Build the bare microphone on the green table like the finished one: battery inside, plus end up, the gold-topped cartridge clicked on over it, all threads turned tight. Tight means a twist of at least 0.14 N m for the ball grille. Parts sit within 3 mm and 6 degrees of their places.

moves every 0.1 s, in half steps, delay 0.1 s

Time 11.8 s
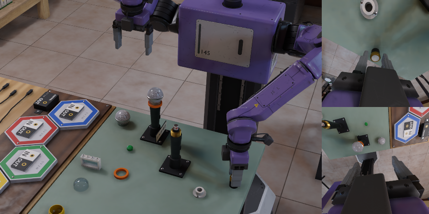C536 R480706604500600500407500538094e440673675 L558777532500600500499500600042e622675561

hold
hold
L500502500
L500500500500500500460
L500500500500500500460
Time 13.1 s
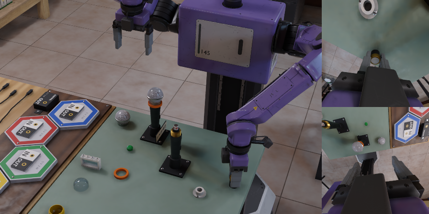C536 R480706605500600500407500538094e440673675 L558779532500600500499500600027e621676561

L500430500e524472516
L495410503
L476394510
L454388521
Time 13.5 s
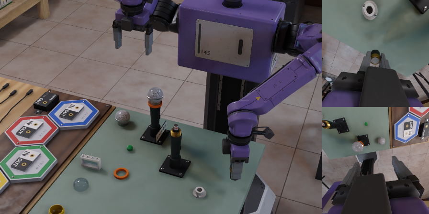C536 R480706605500600500407500538094e440673675 L558766532500600500499500600027e624671564

L428390533
L410398541e449460524
L401406545
L397410547
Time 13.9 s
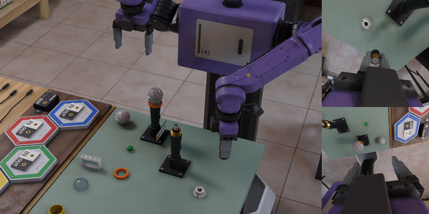C536 R480706605500600500407500538094e440673675 L547751537500600500499500600027e620665567

L396414548
L392414550
L391422551
L390434549e415496529
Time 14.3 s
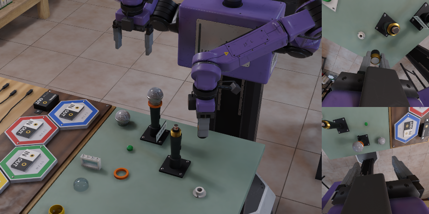C536 R480706605500600500407500538094e440673675 L531737544500600500499500600027e608660571

L401462545
L419488536
L449502524
hold
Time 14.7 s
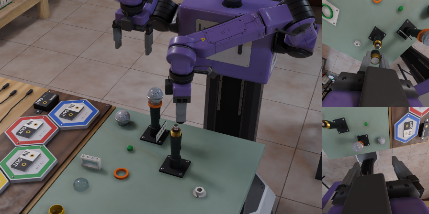C536 R480706605500600500407500538094e440673675 L516731551501600500499500600027e595660576

hold
hold
hold
hold
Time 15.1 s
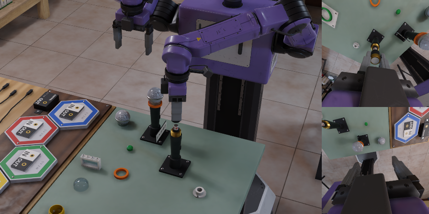C536 R480706605500600500407500538094e440673675 L514732552500600500499500600027e592661576

hold
L502514499
L502528499
L502536499
L502534499
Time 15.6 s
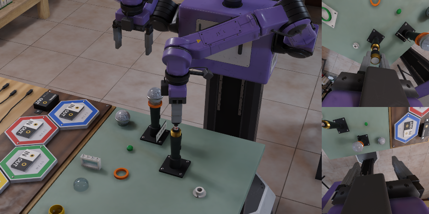C536 R480706605500600500407500538094e440673675 L514734552500600500499500600027e592661576

L500530500501502502500
L500528500501504502500
L500526500500512500500
L502526499500520500500
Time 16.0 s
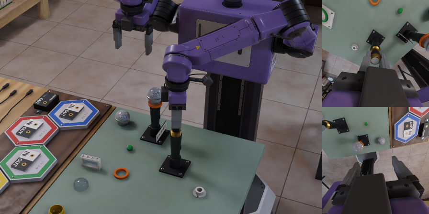C536 R480706605500600500407500538094e440673675 L514739552500600500500500600027e592663575

L500524500500528500500
L500528500500530500500
L500532500500530500500
L500536500502528499500
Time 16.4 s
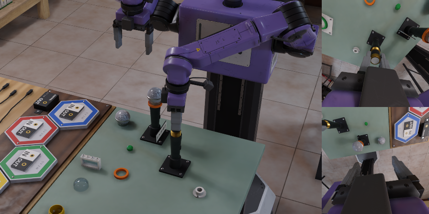C536 R480706605500600499407500538094e440673675 L514741552499600500513501599027e592664573

L500530500502532499500e503524482
L500528500501534497500e503524482
L500526500501528497500
hold
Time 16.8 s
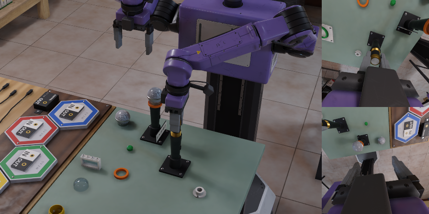C536 R480706605500600499407500538094e440673675 L514742552499600500529500596027e593666571

hold
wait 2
L500516500
L500508500
L500502500
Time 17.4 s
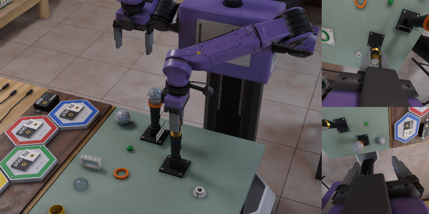C536 R480706605500600500407500538094e440673675 L514742552499600500533500594027e593667571

L500498500
L500496500
hold
hold
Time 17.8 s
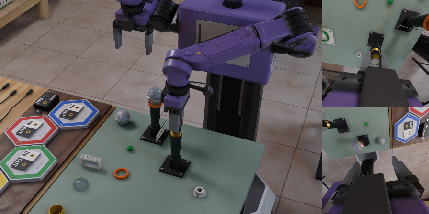C536 R480706605500600500407500538094e440673675 L514742552500600500534500594027e593667571

hold
L500498500
L500500500500502500523
hold
hold
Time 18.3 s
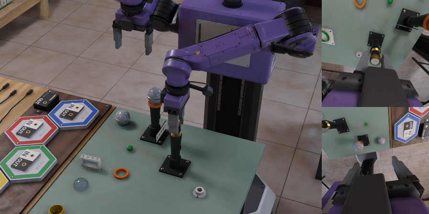C536 R480706605500600500407500538094e440673675 L514742552500600500534500594050e593667571

hold
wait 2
R498500482500490500500 L500474500
R496500463500480500500 L504446502
R492504437500468500500 L517414508
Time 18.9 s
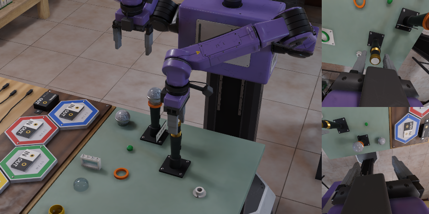C536 R480706603500600500406500534094e440673673 L514739552500600500535500594050e593666571

R490508419500458500500 L539406518500500500507
R489518410500452500500 L572426533e579450517
R488528409498450501500 L602456547500500500505e607454514
R489540413498448501500 L625484557e625462512
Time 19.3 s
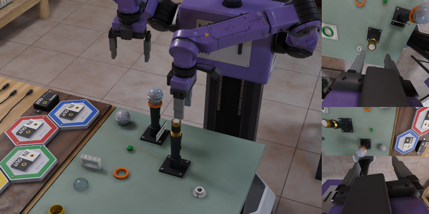C536 R478707592500600500401500515094e441671665 L520728555499600500535500594062e599660574

R490550415498448501495 L632496562502500499505e633468517
R489560422498448501500 L634502565e633478521
R491568428497448499500 L634504565502500499505e632488527
R491574435499450498500 L634506565e633498533
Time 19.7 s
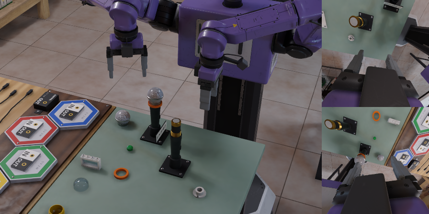C536 R476716577500600500401500483089e441676652 L543726565499600500535501594072e625654577

R491578440500448500495 L634504565501500497505e634508537
R492580441500448500500 L633504563e637530531
R493582443498448501500 L629504561e637556516
R491584444497448499500e500560455 L611504554e623572504
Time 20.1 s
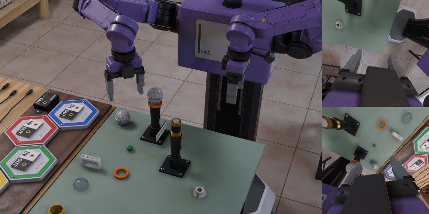C536 R475727569500600501409501460084e441682645 L561727574499600499535501594077e641655582

R492584446498448501495e503560456 L590504543e597570501
R492584446498448501500e506560456 L557504528e560550503
R490584445498450501500e510558459 L530502514502500499503
R491584444497450499500e512558459
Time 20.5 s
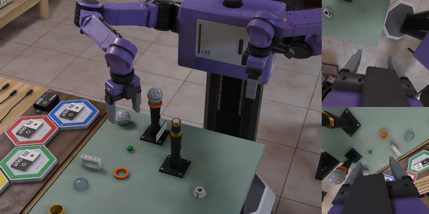C536 R474740560500600501423500436079e442691638 L575727580499600500535501594077e658666583

R491584444499450498495e517554459
R491584444498448501500e520556460
R492584446498448501500e522558460
R492584449498448501500
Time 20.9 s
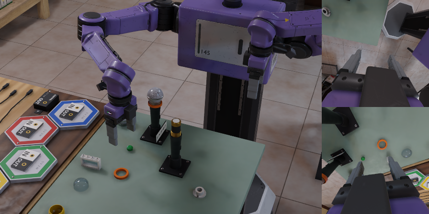C536 R473755550500600501447501415074e445702629 L575727581499600500535500594080e660667583

R494582452498452501500
R494580464498462501500
R496570474498476501497
R496548486498488501497
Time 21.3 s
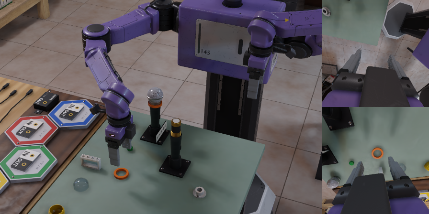C536 R472766544500600501466501406073e449708625 L575727581500600500535500594080e659667583

R499526494
hold
hold
hold
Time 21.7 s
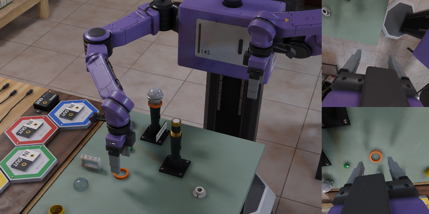C536 R472771543500600500469500405071e450711624 L575727581500600500535500594080e659667583

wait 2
R499516498
R499534498500500500491e503522498
R499550498e505530497
R502556499502500499491
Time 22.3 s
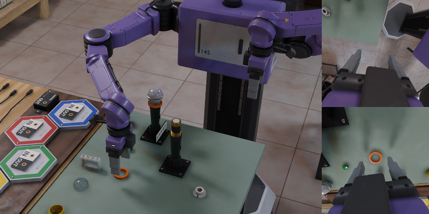C536 R471774543500600500469500405062e450712624 L575727581500600500535500594080e659667583

R499548498
R502538499
R500522500
hold
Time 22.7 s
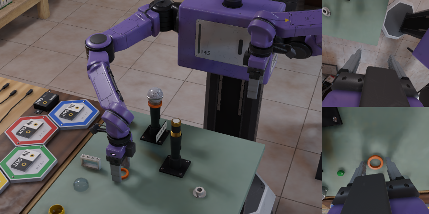C536 R471781542500600501469501405060e451716623 L575727581500600500535500594080e659667583

hold
hold
R500500500498500501482
hold
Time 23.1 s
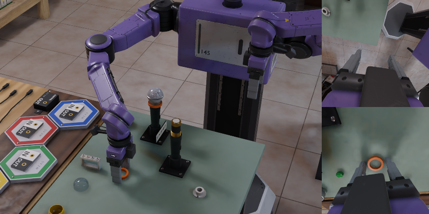C536 R471782543500600501469501405060e451716623 L575727581500600500535500594080e659667583

hold
hold
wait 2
R500480500
R500458500
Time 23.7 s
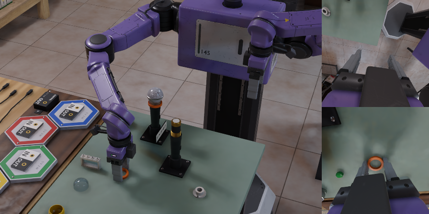C536 R471782543500600500469500405046e451716623 L575727581500600500535500594080e659667583

R500426500e493468504
R506406501e496464500
R522388505
R543380509
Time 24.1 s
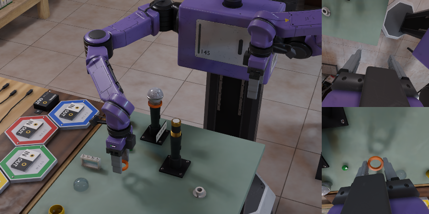C536 R472771543500600500469500405046e450713624 L575727581500600500535500594080e659667583

R566378516
R583382519502500499500e514436489
R591386521e519440488
R596390523
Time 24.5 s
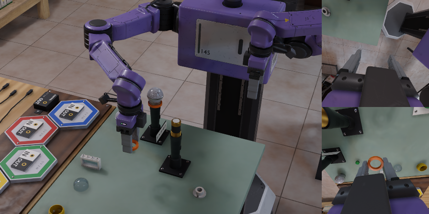C536 R482752545500600500469500405046e451703623 L575727581500600500535500594080e659667583

R598392522
R601396522
R608406523e543434483
R612424525e545446482
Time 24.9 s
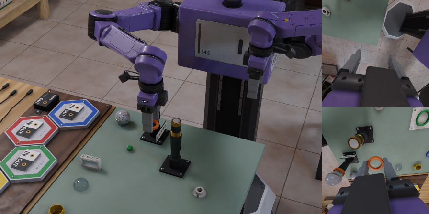C536 R497735548500600500469500405046e455692621 L575727581500600500535500594080e659667583

R598464522e538468481
R574500518e524492485
R545518512
R522516505
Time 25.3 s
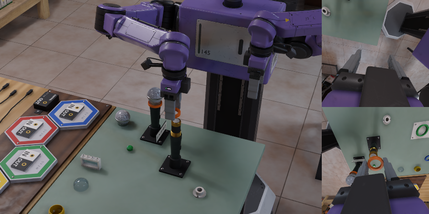C536 R512729551500600500469500405046e461686618 L576727581499600500535500594080e659667583

L498500501
hold
hold
hold
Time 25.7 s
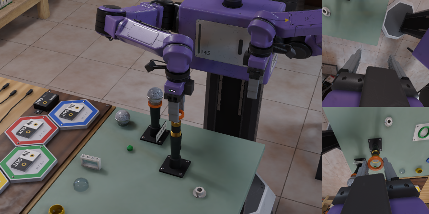C536 R514731552500600500469500405046e462686617 L575727581500600500535500594080e659667583

hold
R500516500
R500530500
R500538500
R500540500
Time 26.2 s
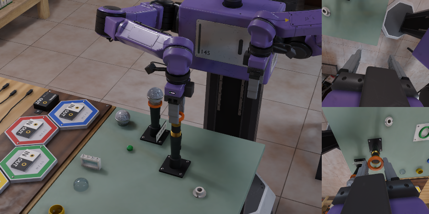C536 R514733552500600500469500405046e462687617 L575727581500600500535500594080e659667583

R500544500
R500552500e492532495
R500548500
R500542500
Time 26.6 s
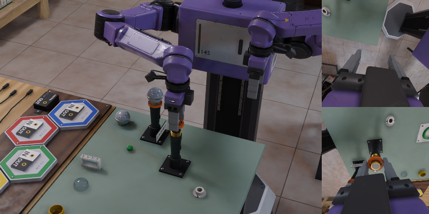C536 R514740552500600500469500405046e461690616 L575727581500600500535500594080e659667583

R500532500
R500526500
R500524500
R500524500
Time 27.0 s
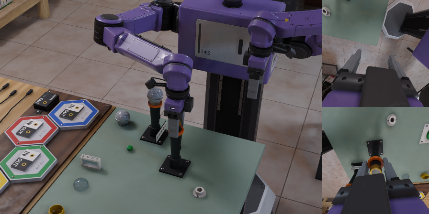C536 R514746552500600500469500405046e460694616 L575727581500600500535500594080e659667583

hold
hold
L500500500
hold
hold
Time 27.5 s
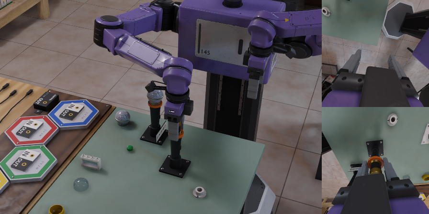C536 R514748552500600500469500405046e460695616 L575727581500600500535500594080e659667583

R500502500500500500523
hold
hold
hold
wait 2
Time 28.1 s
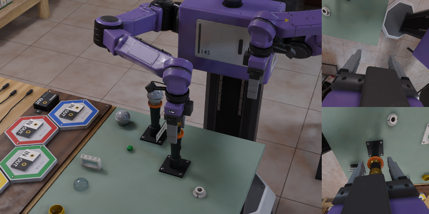C536 R514749552500600500469500405069e460696616 L575727581500600500535500594080e659667583

R500472500
R498440501e503472505
R498400501e509452506
R496380505500496500500e511442510
R477386516500482500500e495448522
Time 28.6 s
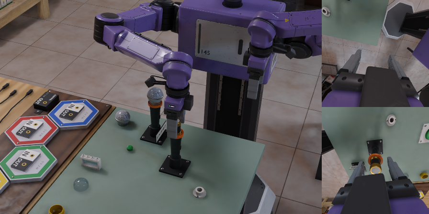C536 R514739552500600500469500405069e461690617 L575727581500600500535500594080e659667583

R453410531500468500503e473466536
R425444546500456500500e445492553
R408472557500450500500e430512562
R398490563500448500500e425524570
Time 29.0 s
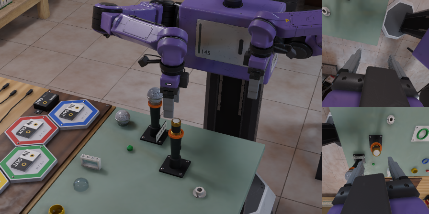C536 R508726555500600500482500402072e457686621 L576727581499600500535500594080e659667583

R397500566500448500505e428530573
R397502566501448502500e432532577
R398504568501448502500e437534581
R400508571503448501500e443538582
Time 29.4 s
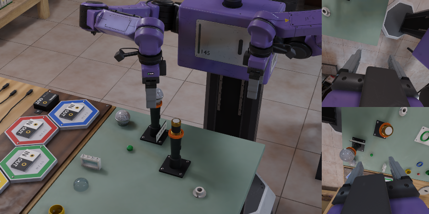C536 R492724565500600499510499400077e446690632 L575727581499600500535500594080e659667583

R404516573503448501504e448540586
R412530578503446501500
R424542582501446502500
R440558586500446500500
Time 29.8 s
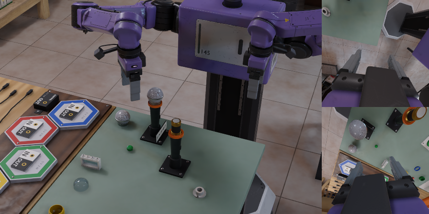C536 R476727578500600500541500409081e435698650 L575727581499600500535500594080e659667583

R455570587500448500500
R473582585500448500500
R485588582501448502500
R495592579501448502500
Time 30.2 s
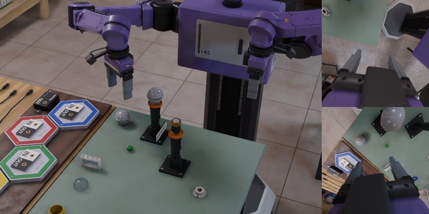C536 R469736590501600499562499422081e432704662 L575727581499600500535500594080e659667583

R500592575503448501500
R500594573502448499500
R501596566502452499500
R499590552500464500500
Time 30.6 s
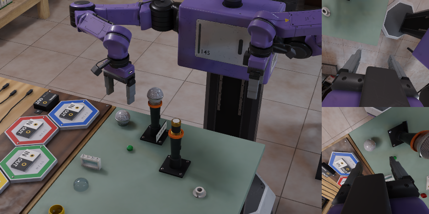C536 R468751602500600500582500443081e431709676 L575727581499600500535500594080e659667583

R500578535500478500500
R500554519
R503530508500496500500
hold
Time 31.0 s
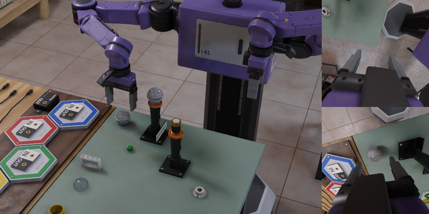C536 R468764609500600500590500456081e432710684 L575727581500600500535500594080e659667583

hold
R500500500
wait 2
R500520500
R501542497500500500490
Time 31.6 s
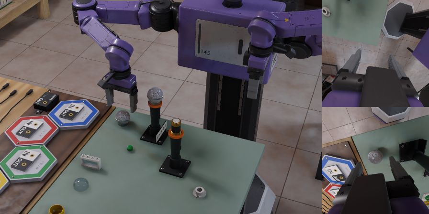C536 R468765609500600500590500457081e432711684 L575727581500600500535500594080e659667583

R502562499
R501568497500500500496
R502558499e501518497
R500544500e502520499
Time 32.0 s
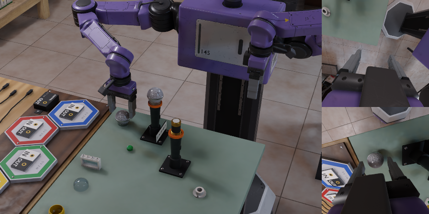C536 R468773608500600500590500457068e432712684 L575727581500600500535500594080e659667583

R500526500e500510500
R500514500e500504500
hold
hold
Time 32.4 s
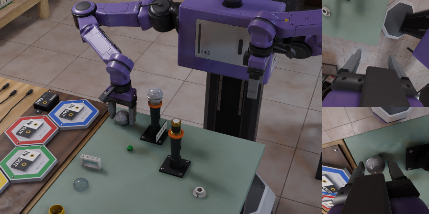C536 R468779608500600500590500457068e432714683 L575727581500600500535500594080e659667583

hold
R500500500500500500480
hold
hold
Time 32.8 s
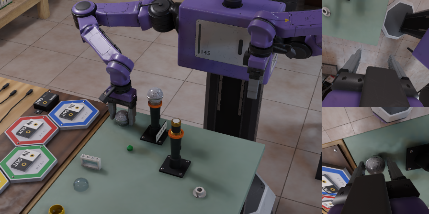C536 R468779608500600500590500457052e432714683 L575727581500600500535500594080e659667583

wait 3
R500480500
R500458500500498500500
R500428500500492500500
R502410496500484500500
